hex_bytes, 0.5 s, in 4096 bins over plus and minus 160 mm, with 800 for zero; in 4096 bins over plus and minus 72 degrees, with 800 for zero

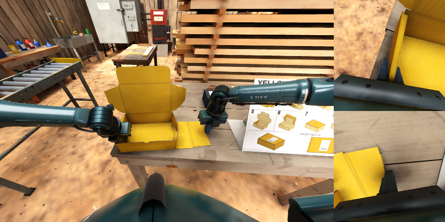R 199 436 350, 0 100 0, 100 0 7, 0. L -201 430 314, -2 93 38, 100 0 6, 9. Base. Camera 449, 0 66 75, 100 0 0

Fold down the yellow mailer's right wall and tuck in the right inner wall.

7FF7976967967FB809FFF800800800800800800F0D800800800
